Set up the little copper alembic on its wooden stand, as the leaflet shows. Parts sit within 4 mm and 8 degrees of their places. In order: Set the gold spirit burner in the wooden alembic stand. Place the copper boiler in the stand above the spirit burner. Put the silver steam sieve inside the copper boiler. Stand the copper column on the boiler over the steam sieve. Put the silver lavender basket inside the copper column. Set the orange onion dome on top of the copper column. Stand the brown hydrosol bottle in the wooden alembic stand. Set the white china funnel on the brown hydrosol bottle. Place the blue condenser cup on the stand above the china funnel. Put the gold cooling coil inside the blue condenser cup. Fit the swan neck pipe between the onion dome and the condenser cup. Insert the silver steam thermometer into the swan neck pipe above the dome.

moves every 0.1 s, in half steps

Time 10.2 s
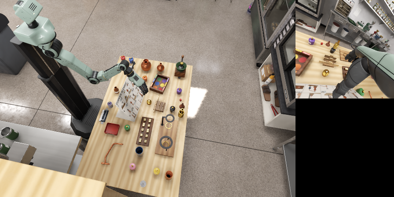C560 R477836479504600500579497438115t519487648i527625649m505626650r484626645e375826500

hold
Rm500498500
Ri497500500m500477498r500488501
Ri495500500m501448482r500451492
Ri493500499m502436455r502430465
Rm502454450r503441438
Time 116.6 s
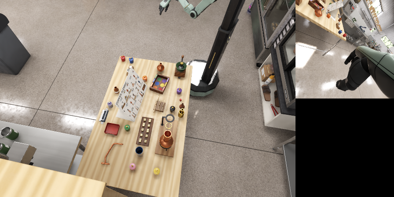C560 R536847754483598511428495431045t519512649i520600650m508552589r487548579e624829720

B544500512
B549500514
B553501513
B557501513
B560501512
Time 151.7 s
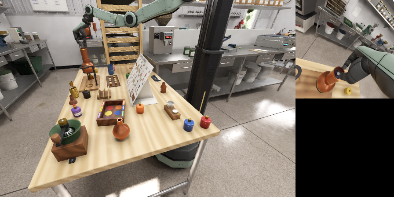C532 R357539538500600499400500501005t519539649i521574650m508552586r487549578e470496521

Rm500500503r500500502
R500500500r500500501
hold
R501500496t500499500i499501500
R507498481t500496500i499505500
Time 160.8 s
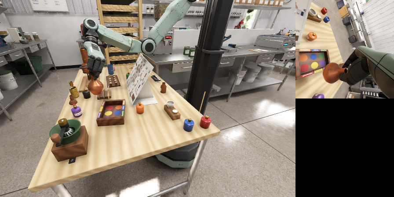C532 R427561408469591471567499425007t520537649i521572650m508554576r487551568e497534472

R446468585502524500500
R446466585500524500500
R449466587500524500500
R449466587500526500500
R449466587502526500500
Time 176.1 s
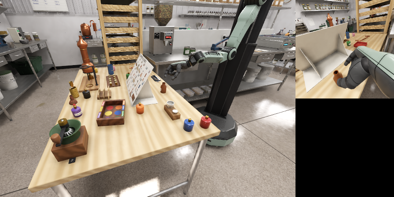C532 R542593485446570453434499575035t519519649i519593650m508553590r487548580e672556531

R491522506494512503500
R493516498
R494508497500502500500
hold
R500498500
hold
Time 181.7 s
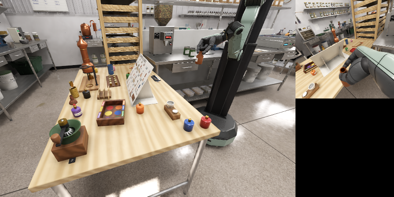C532 R593544480448568448429500571008t520537649i521575650m508554576r487552568e694561539

hold
hold
B503500503
B509500509
B517500517
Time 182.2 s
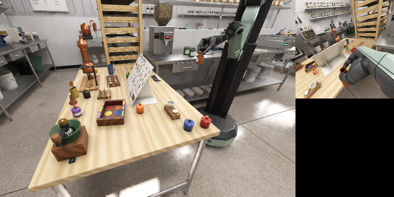C532 R594544476449567447428500570008t520537649i521575650m508554576r487552568e693561538

B523501524
R499502493 B529501531
B535501535
B541501540
B546502546
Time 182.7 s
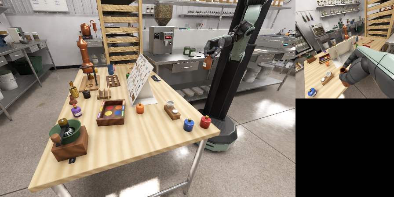C532 R596544445456568441420500560008t520537649i521575650m508554576r487552568e687561521

R499502496 B550502551
B554503553
B557503557
B560503559
B562504560
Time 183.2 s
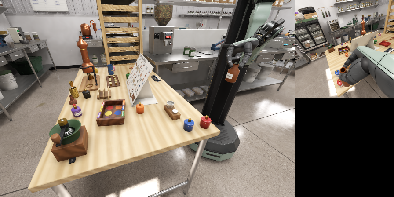C532 R608544395470568433409500541008t520537649i521575650m508554576r487552568e681561490

B563504562
B563504561
B563504561
R502498501 B562504561
B561504559
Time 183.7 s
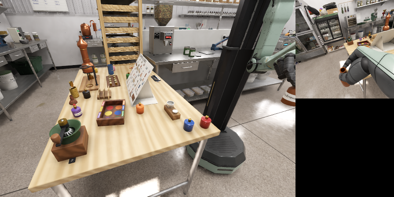C532 R635544345487568428402500517008t520537649i521575650m508554576r487552568e682561455

B559504556
B555503553
B551503549
B547503546
B542502541
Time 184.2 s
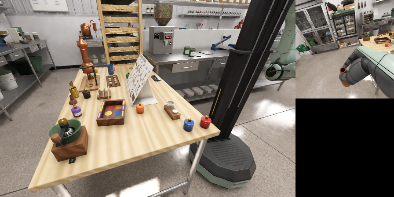C532 R665544308502568427400500498008t520537649i521575650m508554576r487552568e690561425

B536502534
B531502530
R498498504 B525501523
B519501516
R496498503 B512501511
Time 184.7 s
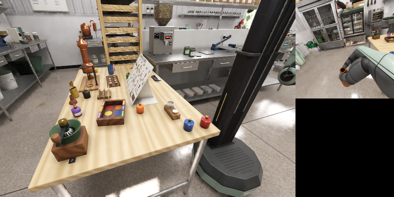C532 R682544293509568427401500488008t520537649i521575650m508554576r487552568e696561410

B505501506
B503501501
B507501497
B514501491
B521500483
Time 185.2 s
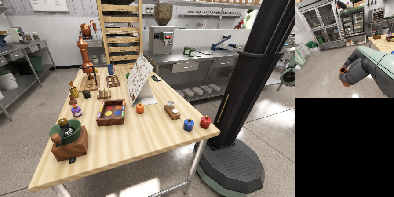C532 R682544289508567427401500489008t520537649i521575650m508554576r487552568e698561406

B527500475
B533500470
B539499465
R498500500 B544498459
B548498457
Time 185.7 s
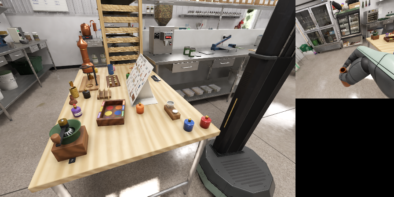C532 R670544271500568426400500500008t520537649i521575650m508554576r487552568e699561386

B552498456
B556497453
B559496450
B561496451
B562496452
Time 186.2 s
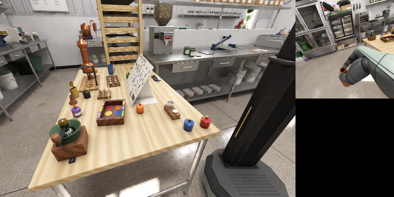C532 R648544245487568427401500517008t520537649i521575650m508554576r487552568e697561355

B563496451
B564496451
B564496453
B563496455
B561496457
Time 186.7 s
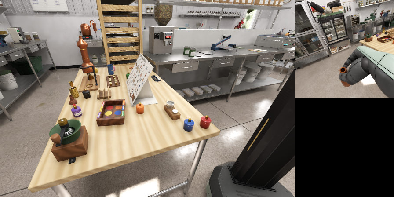C532 R620544222474568431407500536008t520537649i521575650m508554576r487552568e688561321

B558497459
B555497461
B552497463
B548497466
B543498470
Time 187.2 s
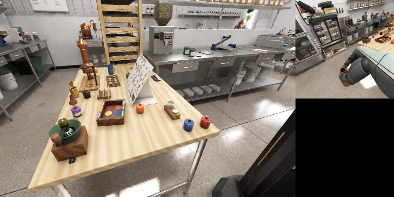C532 R594544207464568436413500549008t520537649i521575650m508554576r487552568e676561293

R501498502 B538498474
B532498478
B526499482
R504498502 B520499488
B514499491
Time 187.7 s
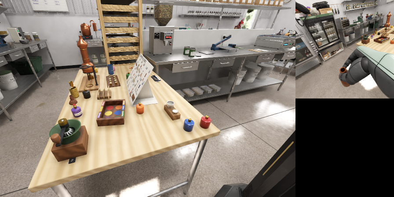C532 R580544200459568439417500556008t520537649i521575650m508554576r487552568e668561279

B508499495
hold
hold
hold
hold
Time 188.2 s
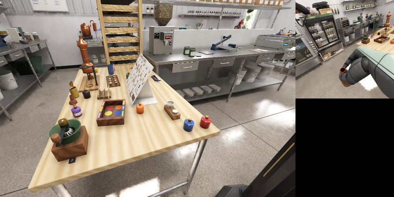C532 R579544199459568439417500556008t520537649i521575650m508554576r487552568e667561277

hold
R499500498
hold
hold
hold
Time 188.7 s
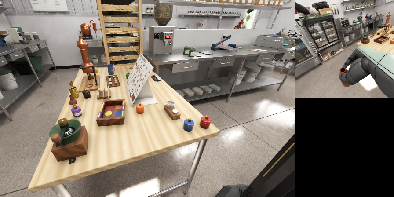C532 R579544199459568439417500556008t520537649i521575650m508554576r487552568e667561277

E486500
E459500
E424500
E394500
E373500
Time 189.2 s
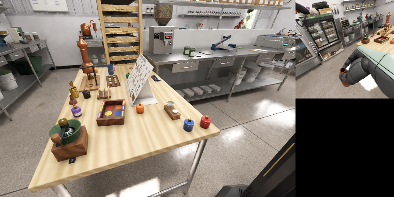C532 R579544199459568439417500556008t520537649i521575650m508554576r487552568e667561277

E367500
E375500
E398500
E432500
hold
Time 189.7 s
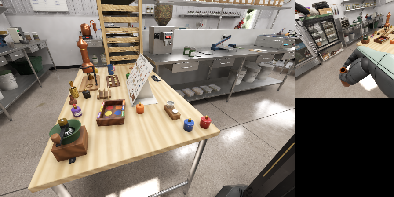C532 R579544199459568439417500556008t520537649i521575650m508554576r487552568e667561277

hold
hold
hold
hold
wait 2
B503500496
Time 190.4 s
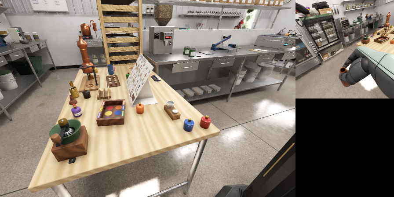C532 R579544200458568439418500557008t520537649i521575650m508554576r487552568e667561277

B511500484
Rt500510497 B521500472
B529499465
R494504496 B533499462
B534500461
